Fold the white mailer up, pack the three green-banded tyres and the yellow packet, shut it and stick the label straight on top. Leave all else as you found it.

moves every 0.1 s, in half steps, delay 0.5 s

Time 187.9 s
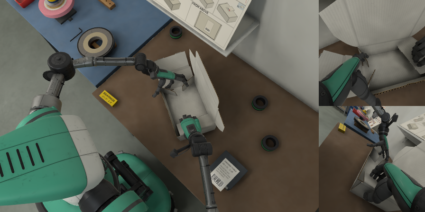C568 R502782332494598517470482594052t515511625i521579625m504577626r488572621l472575609e519737219 L485783381509586450410486460096t515536606i527370607m502370608r491467602l469375583e376725387

Lt488479512r498488507
Lt493481507r497488506
Lt496483504m503500500r497492505
Lt496481503m504501501r499499503
Lt496482501r501507500
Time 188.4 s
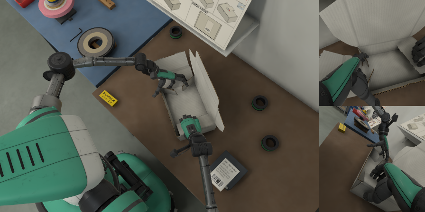C568 R502782332494598517470482594052t515511625i521579625m504577626r488572621l472575609e519737219 L485783381509586450410486460096t509532611i527370607m502370608r490456612l469375583e376725387

Lt495493499r503506500
L500512500t497501498r503506500
Lt499504499i494500500m504501500r502506500
Lt502500500i495499500m504500500r502504501
hold
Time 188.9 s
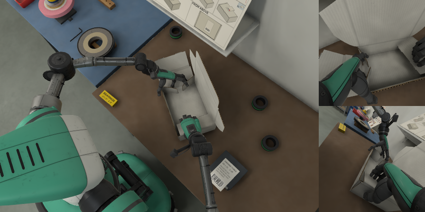C568 R502782332494598517470482594052t515511625i521579625m504577626r488572621l472575609e519737219 L485783381508586450410485460096t499504622i527370606m502370608r486443620l469375583e376725387

hold
hold
hold
R510514501492502498500t500505499i500498499m500498499 Lt499497499i496500500r499497500
R518524499484502496500t500508499i500497499m500497499 Lt499496499
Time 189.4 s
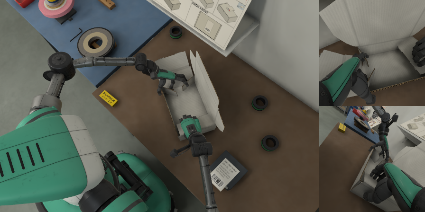C568 R502782332494598517470482594051t515511625i521579625m504577626r488572621l472575609e519737219 L485783381509586450410485460096t497502620i528369606m502370607r490452621l469375583e376725387

R512526497482502494500 Lt498495499
R500520496485500495500t500506500i500496501m500496500r500497500l500497500 Lt499495499r499497500
R494518494485500495500i500496500m500496500r500496500 Lt499494499r499497500
R494516494486500497500t500505500i500496500m501496500r500499500l500496500 Lt500494499i497500501r499497500
R497514495489500497500t500505500i500496500m500495500r500499500l500496500
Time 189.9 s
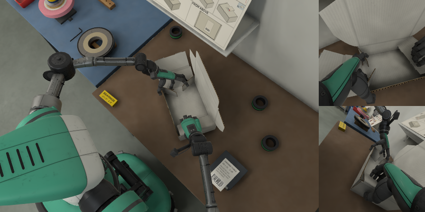C568 R503784332496599513470487595048t516514624i521577625m504576625r488572621l472575609e519737219 L485783381509586450410485460096t497499620i528368606m502370607r490451621l469375583e376725387

R500512496492500498500i500497500m500496500
R501512495492500498500t500504500i500496500m500496500l500497500
R501514495t500504499i500496499m500495499l500496500
R502516496497500499500t500504499i500496500m500495500
R503516493497500499500r500499500
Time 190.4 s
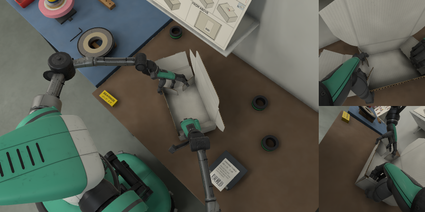C568 R503788329500600499470501595035t516522624i521572625m504572625r488570621l472571609e520738224 L485784381508586449410485460096t496493618i530367605m503369607r489446622l469375583e376725387

Rt500503500i500497500
Rt500504499i500496499
Rt500504499m501496499r500499500
Rt500505499i500496499
Rt500507499i500493499m500493499r500499500l500497500
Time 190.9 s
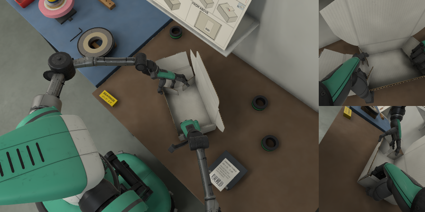C568 R503791328502600495470505595025t516527623i521568625m504567625r488570621l472565609e520739225 L485784381508586449410485460096t497493618i531367606m504369607r489446622l469375583e376725387

Rr500499500
Rm500494499
Ri500495499r500499500
Rt501506498r500499500
Rt501509497i500494498m500495498r500499500
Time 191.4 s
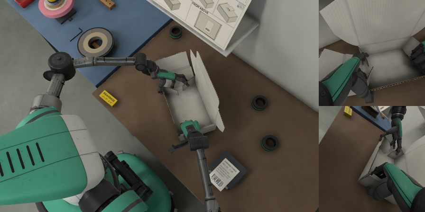C568 R503791328502600495470505595022t516530623i521567625m504567625r488568621l472565609e520739225 L485784381508586449410485460096t497493618i531367606m504369607r489446622l469375583e376725387

R503504498503502501500t501513496i499492498m500493498r500498500
R504504495507502503500t501516495i499490497m500491497
R504502495509502504500t501516495i499489497r500498499l500498500
R504502495511502503500t502516495i500489497m501491497r500498499
R504502495511502503500t502517495i500488497m501490497
R504500495509502504500t502517494i500488496m501490497l501497499
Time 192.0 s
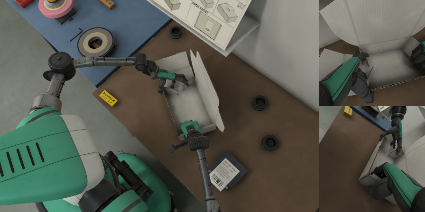C568 R503792328502600495470506595019t516531623i521565625m504565625r488567621l472562609e520739225 L485784381508586449410485460096t496493618i531367606m504369607r489446622l469375583e376725387

Rt502518493i499486495m500488496
R502500499t502519493i499485495m500488495r500498500
Rt502520492m500488495
Rt503521492i499485495m501488495
Rt503522491r500498500 L500508500498500504500
